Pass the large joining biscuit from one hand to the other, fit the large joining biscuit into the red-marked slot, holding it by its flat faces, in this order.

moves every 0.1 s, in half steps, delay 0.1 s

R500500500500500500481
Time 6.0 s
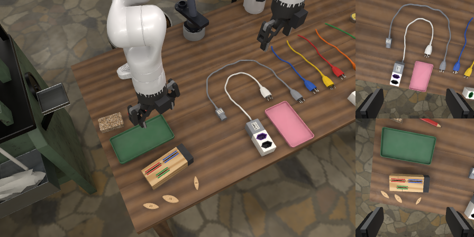C560 R475672353500600500579500562085e470569429 L560657405500600500579500562086e564587483

R499502496500496500500
R500506490500488500500
R504514477500476500500
R505522462500462500500e510510457
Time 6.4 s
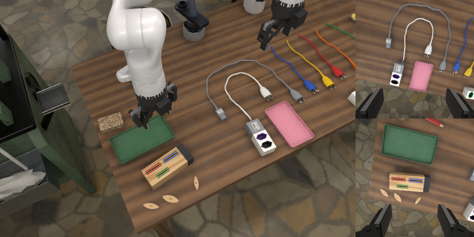C560 R476674350500600500569500572066e472570426 L561657405500600500579500562086e564587483

R505526452500452500500e497510445
R504528446500446500500e490512441
R506532446500444500500e484514440
R506532446500444498500e478514439
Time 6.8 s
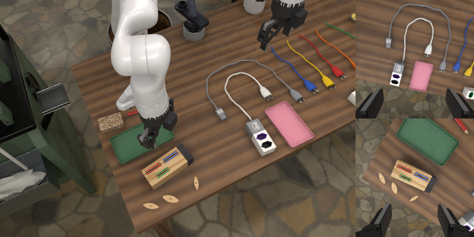C560 R477681338499600501534499594066e470572412 L561657405500600500579500562086e564587483

R506534446498444498500e472516440
R504536448498444500500e466516441
R505540452498444500500e462520440
R503540455500446498500e468522443
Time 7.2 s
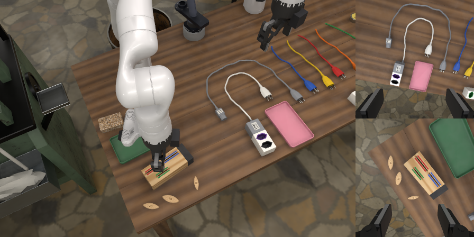C560 R478689327499600501490499600066e463577398 L560657405500600500579500562086e564587483

R504542458500448498500e482524449
R505546462500448498500
R505550464498446500500
R502552467498446500500
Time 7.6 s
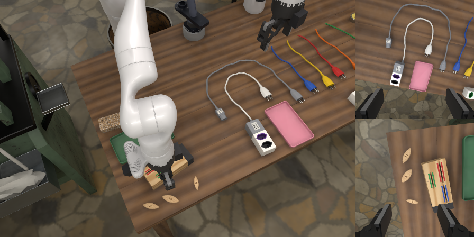C560 R479700318500600501451499587066e461583387 L560657405500600500579500562086e564587483

R503556473500444498500
R500560480500444498500
R503562485498444500500
R502562491498444500500
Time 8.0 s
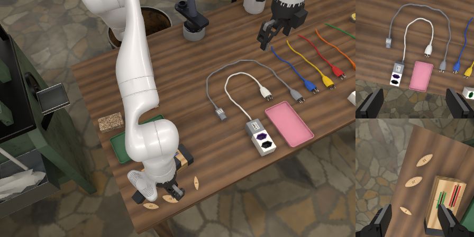C560 R480713314500600501418499558066e459589377 L561657405500600500579500562086e564587483

R499560496500446500500
R498556498498452498500
R502546500498464498500
R500536502500484500500
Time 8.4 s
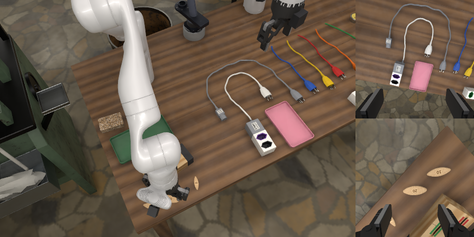C560 R479724314500600500405500530066e456595371 L561657405500600500579500562086e564587483

R500522500e494510489
R500512500
R500506500
hold
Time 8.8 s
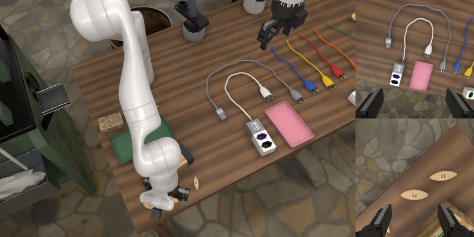C560 R480727314500600500404500529066e456596369 L561657405500600500579500562086e564587483

hold
hold
R500512500
R500528500
R498548502
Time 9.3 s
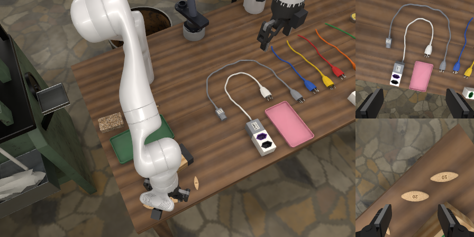C560 R479731314500600500404500529066e456598368 L561657405500600500579500562086e564587483

R500554500
R500548500
R502532500
R500516500
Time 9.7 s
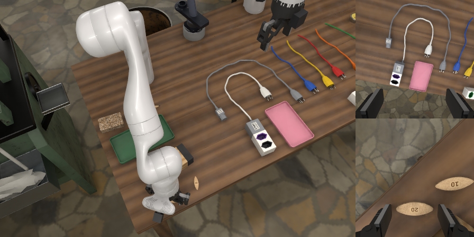C560 R480740314500600501404500529066e458603363 L561657405500600500579500562086e564587483

R500508502
hold
hold
R500500500500500500487
hold
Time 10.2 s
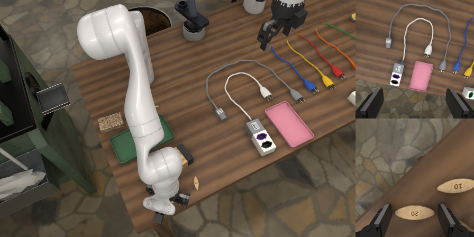C560 R479741314500600500404500529066e458603363 L561657405500600500579500562086e564587483

hold
hold
R498506502500500500492
hold
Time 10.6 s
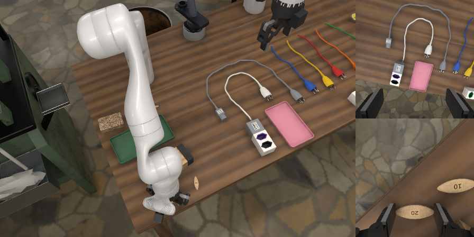C560 R480740314500600500404500529055e458603363 L561657405500600500579500562086e564587483

hold
R500502500 L490504492498492502460
R500496500 L480510481495484505460
R500482502 L463518468492472510460
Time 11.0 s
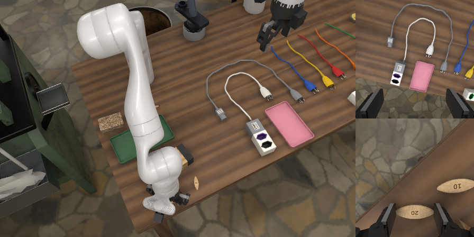C560 R479740314500600500404500529055e458603363 L557659402497600497573504569080e564588482

R500466500 L448522455489458514500
R500450498502502498500 L441528446487452519460
R500440500503506495500 L440528444486452521472
R500442500506520487500 L440528444488450523500
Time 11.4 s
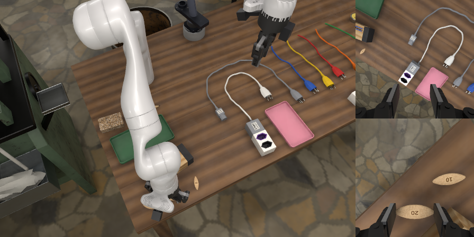C560 R479730314502600500405502531055e455597368 L546664392488599488546517587043e561590480

R501456504512534477500 L434526444490450524500
R497466507515540473500 L434528444491452526500e475510495
R499466504515542471500 L436528443491452528500
R497468507514542469500 L438528443494450530500
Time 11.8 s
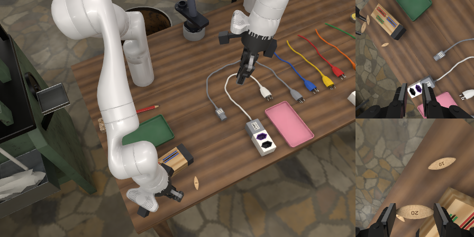C560 R480721315521598506419514557055e444595370 L532670380477594475507527596022e556593478

R494468511516542468500 L436526443494450532500
R492468514514542469500e426496517 L436528441494454534500
R491470516514542469500 L436528441497454535500
R487474519514544469500 L438528443499456535500
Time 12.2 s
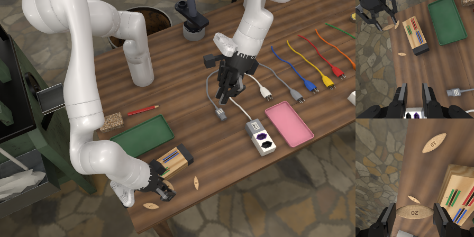C560 R478714318544589506446522581055e430594374 L518677367466587463465525590022e552598474

R487474519515544471500 L436526443499456537500
R485478519515542471500 L436528443501458538500
R484480523514542469500 L436528443502460540500e481536475
R482482524514542469500 L436528443504460542500e481538475
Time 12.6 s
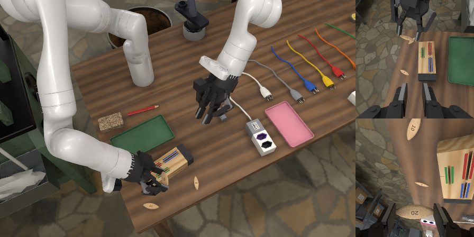C560 R475709322563577497480520596055e416592381 L504683354456577453434508574022e548605469

R482484524515542471500 L436526441505462544500e484542472
R482488524513542471500 L437528441505464546500
R482490524511540473500 L438528443507464546500
R484490522511534475500 L440526442509466545500
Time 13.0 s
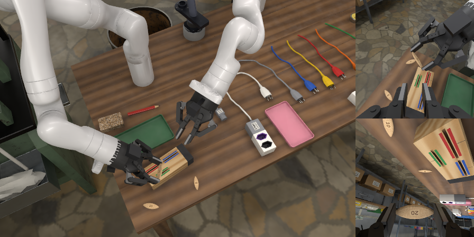C560 R471705328576562480518510598055e404592390 L488690340447562442417475549022e544616462

R485492519510528480500 L438526445509470545500
R489494514507524484500 L450524453508476539500
R492496512506518487500e463510521 L462518463504482532500
R493496507504512491500 L479506474502488522500
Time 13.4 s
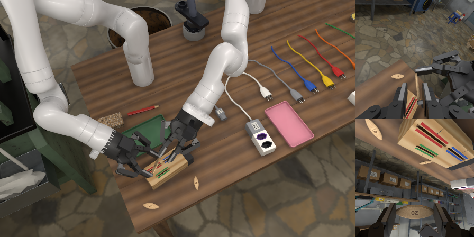C560 R469704331578555471534502594055e396594396 L478695332442552437419452534022e543630455

R495498505503508493500 L487504486500494512500
L495500493499496506500
hold
L498500500
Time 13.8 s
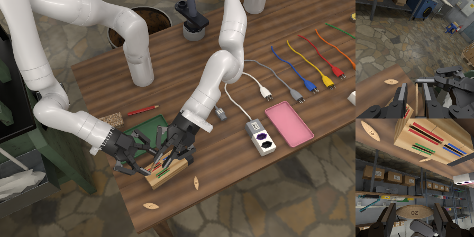C560 R468703331579553469537500593055e393594397 L476695330442549435421447531022e543632454

hold
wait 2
L494506503
L489514504
L485520507
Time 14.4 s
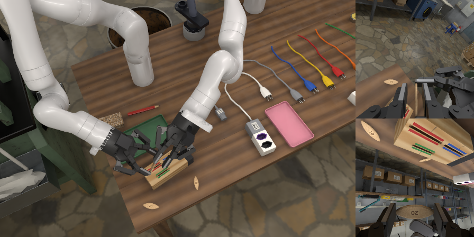C560 R468704331579553469537500593055e394594397 L475696330442549435421447531022e543632454

L489518506
L492510502498500500500
L496504501
L500504500
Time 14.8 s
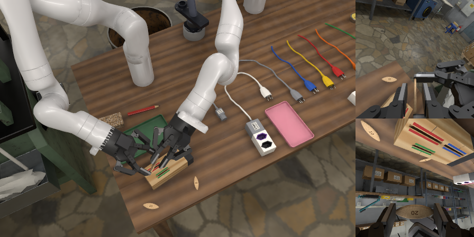C560 R468704331579553469537500593055e394594397 L473699331442548435421447531022e542633454

hold
hold
L500500500500500500478
hold
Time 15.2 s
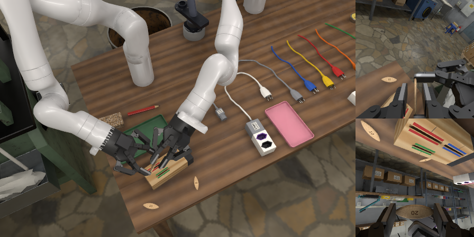C560 R468703331579553469537500593055e394594397 L473699331442548435421447531022e542633454

hold
hold
hold
hold
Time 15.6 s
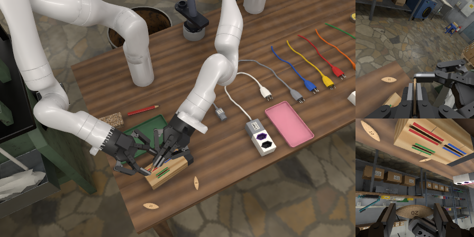C560 R468703331579553469537500593055e394594397 L473699331442548435421447531003e542633454

hold
hold
R500500500500500500518
hold
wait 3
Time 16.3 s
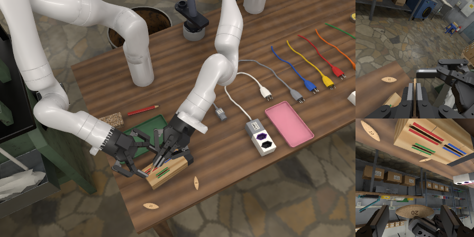C560 R468704331579553469537500593073e394594397 L473699331442548435421447531003e542633454

hold
R496498503 L502496500
R489492504 L506488499
R473482509 L507486503495508493500
R452472517 L498490513488522482500
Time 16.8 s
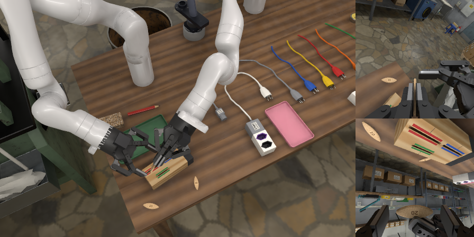C560 R464701333579553468537500593073e394593399 L474697332441549436421452537003e543632454

R432464526 L484510522483532475500
R417462533 L472534526478536472500
R411466536 L472554524476538470500
R411474536 L477560519476540470500
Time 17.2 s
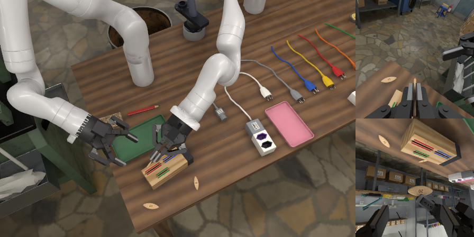C560 R448694339578553468537500593073e395587410 L469704336436552444425474561003e543636452

R425484531e482500532 L486560513476538470500
R443490521e482506522 L493564507479536474500
R462494514 L495562505486526480500
R477498509 L500548502494512491500
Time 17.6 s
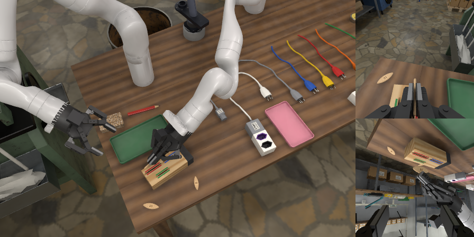C560 R435691345579553468537500593073e392587416 L467718338434558452441499581003e544649448

R491500504 L498526500
L500514500
L500510500
hold
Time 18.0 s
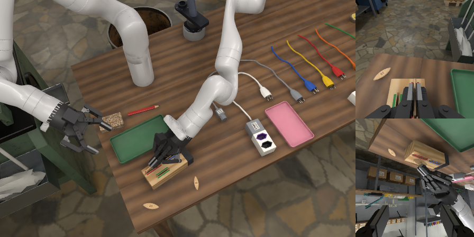C560 R433691345579553469537500593073e391587416 L467722338433558453442500582003e544652447

hold
R500500500
L498498500
hold
hold
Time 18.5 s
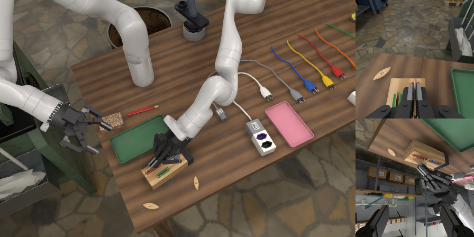C560 R433691345579553469537500593073e391587416 L467722338433558453442500582003e544652447

hold
hold
L500504500500498502500
L500508502
L500510502500498502500
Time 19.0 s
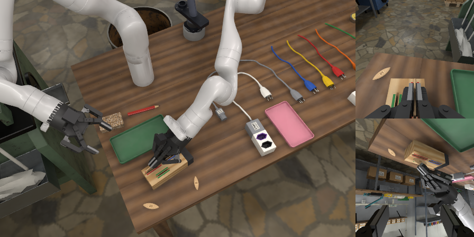C560 R433691345579553469537500593073e391587416 L467723339433557452442499581003e544652447

L502508500
L502508500
L500512500
L500514500
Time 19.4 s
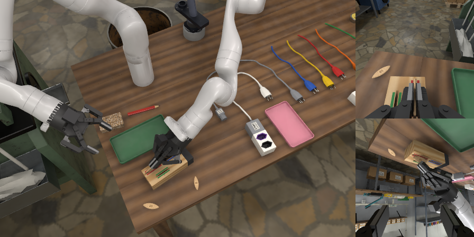C560 R433691345579553469537500593073e391587416 L467725339433557452441499581003e544652447

L500514500
L500512502
L500512502
hold
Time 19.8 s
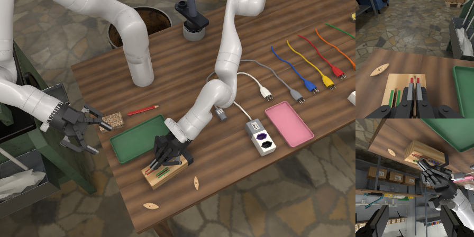C560 R433691345579553469537500593073e391587416 L467726339433557452441499581003e544654447

hold
L500506500
L500504500500500500516
hold
L500502502
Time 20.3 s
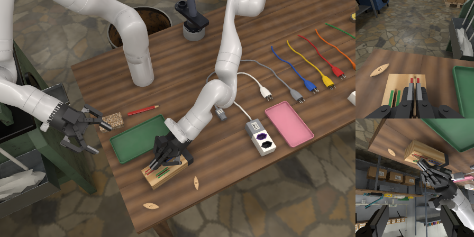C560 R433691345579553469537500593073e391587416 L467726339433556452441499581005e545654447

hold
L500494498
L502492498
L500484500500500500540
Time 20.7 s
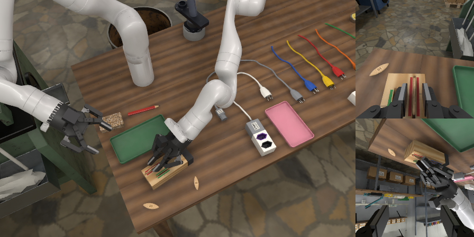C560 R433691345579553469537500593073e391587416 L467726339433557452441499581022e544654447

L502462502500500500540
L507440505500500500540
L516426511500500498532
L526426517
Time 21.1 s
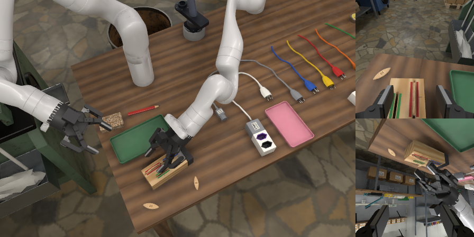C560 R433691345579553469537500593073e391587416 L468714340433556451441499581079e546643449

L526442519502500500500
L521458514
L511476512
L505486507
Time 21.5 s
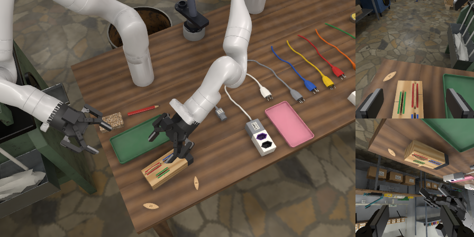C560 R433691345579553469537500593073e391587416 L473705343433557452441499581086e549631452

hold
hold
hold
hold
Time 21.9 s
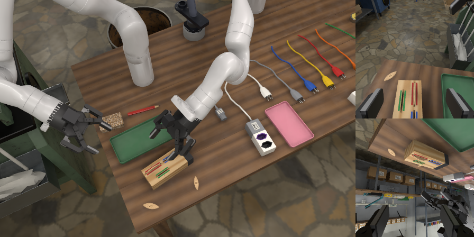C560 R434691345579553469537500593073e391587416 L473704343433557452441499581086e549631452

hold
hold
L500500500
hold
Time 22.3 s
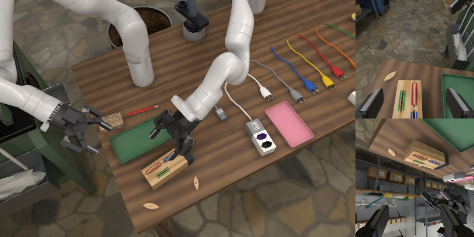C560 R434691345579553469537500593073e391587416 L473704343433557452441499581086e549631452

hold
hold
hold
hold
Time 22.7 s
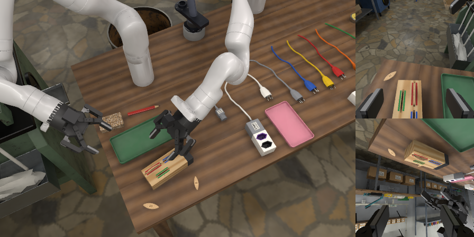C560 R433691345579553469537500593073e391587416 L473704343433557452441499581086e549631452

done
